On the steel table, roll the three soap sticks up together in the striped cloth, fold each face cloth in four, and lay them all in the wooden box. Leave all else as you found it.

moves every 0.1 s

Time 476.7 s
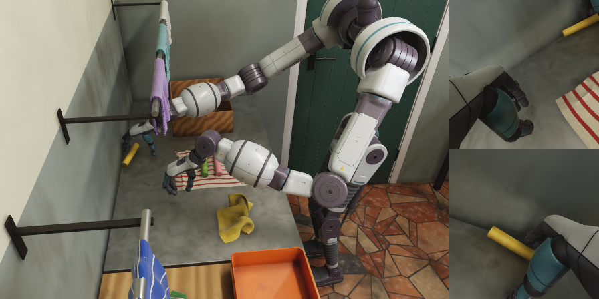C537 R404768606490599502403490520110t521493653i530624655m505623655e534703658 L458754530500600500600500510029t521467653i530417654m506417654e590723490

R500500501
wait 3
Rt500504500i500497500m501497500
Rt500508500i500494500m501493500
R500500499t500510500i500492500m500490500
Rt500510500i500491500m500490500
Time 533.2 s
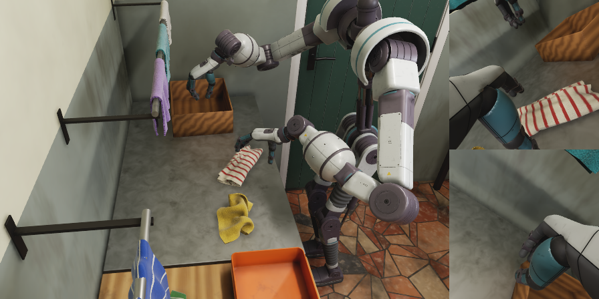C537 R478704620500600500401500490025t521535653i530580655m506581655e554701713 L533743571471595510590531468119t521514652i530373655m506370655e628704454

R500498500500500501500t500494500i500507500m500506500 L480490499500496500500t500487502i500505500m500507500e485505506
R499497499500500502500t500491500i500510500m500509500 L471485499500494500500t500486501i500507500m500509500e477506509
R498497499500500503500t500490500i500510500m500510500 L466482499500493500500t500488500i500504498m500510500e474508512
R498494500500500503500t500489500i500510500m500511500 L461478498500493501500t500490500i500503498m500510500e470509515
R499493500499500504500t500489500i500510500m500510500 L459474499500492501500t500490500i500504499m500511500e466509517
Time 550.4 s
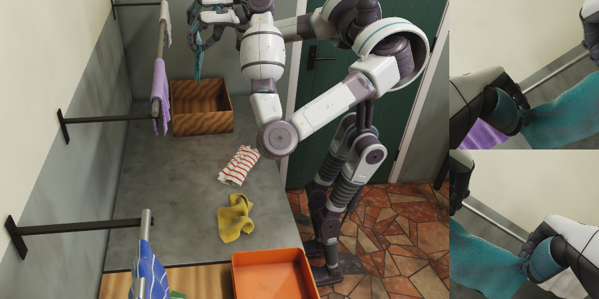C537 R477630616452587495413451491003t521552651i529575654m506575653e531675704 L481628569451587495587549509003t522452651i529428654m506428654e544675492

R501546494501500496500 L501546493500500495500e521529489
R499546494501500495500 L499546494501500495500e522527489
R497547493500500494500 L497547493501500495500
R496548493500500494500 L497549492500500495500
R496550492501500494500 L497550492500500494500
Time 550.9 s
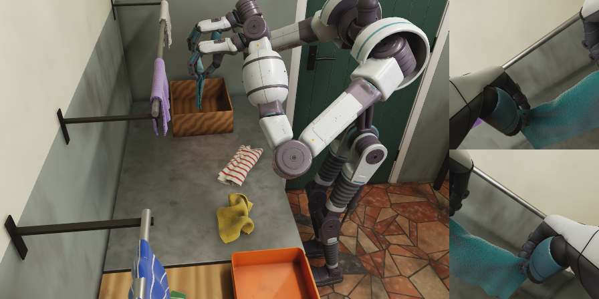C537 R477655613460592496409460491003t521552651i529574654m506575653e539688706 L481653565459591496591541509004t522452651i529428654m506428654e556689486

R496550492501500494500e515520502 L496550492501500494500
R495550491500500494500e514519502 L495549491501500494500
R494550492500500494500e514519500 L495550490501500493500e524518489
R494549491501500494500e513519497 L494550491501500493500e522516491
R493547491501500494500e512516496 L493547491501500494500e521514493
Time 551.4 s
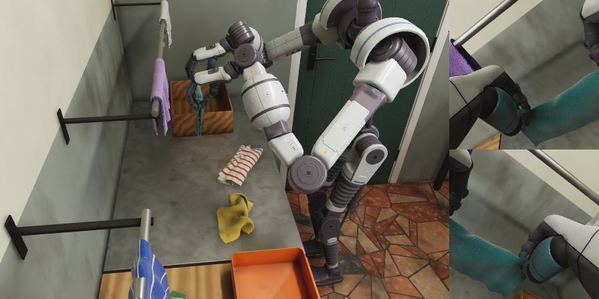C537 R475682608471596497405470490003t521551651i529574654m506575653e546698706 L479680561471596497595530510004t522452651i529429654m506428653e569700481

R492546492501500494500e511515496 L493546491501500494500e519513495
R491546492500500493500e509514495 L492546492501500494500e517512496
R488545491500500493500 L488545491500500494500e513510498
R484545490501500493500 L484546490500500493500e510508499
R480545490501500493500 L481546489501500493500
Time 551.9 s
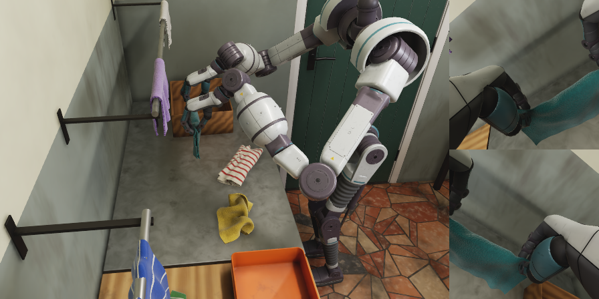C537 R469706604483599499402483490003t521551651i529574654m506575653e550705702 L473704556483598498598518510004t522452652i529429654m506428653e576706480

R478543490500500493500 L479543489501500493500
R478540491500500494500 L478539490501500494500
R478535492500500495500 L478535491501500495500
R479528494500500496500 L480529493501500496500
R481522496500500497500 L482523496501499496500
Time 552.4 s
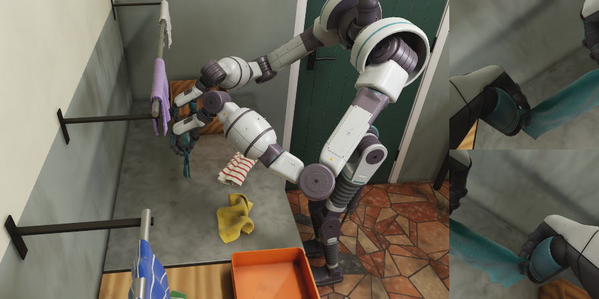C537 R458727599495600500401495490003t521551651i529574654m506575653e549709693 L462725551494600499599506510004t522453652i529429654m506428653e576708483

R482517497500500497500 L483518497501500497500i500510497
R483516497e493497492 L483516497500500498500
R483514498500500498500 L483514497500500498500
R485512498500500498500 L485512498e492497505
R488508498 L488508499500500499500m500504499
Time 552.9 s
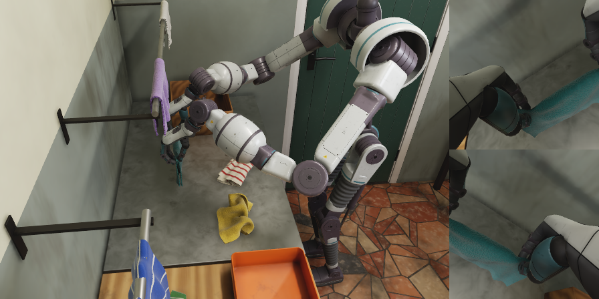C537 R450735598500600500400500490003t521551651i529574654m506575653e546708688 L453733550500600500599501510004t522453652i530429654m506428653e572708487

R492505498500500500500 L492505499
R496503500 L496502499t501487496
Li500510497
hold
Lt501486495i500511496m501504498
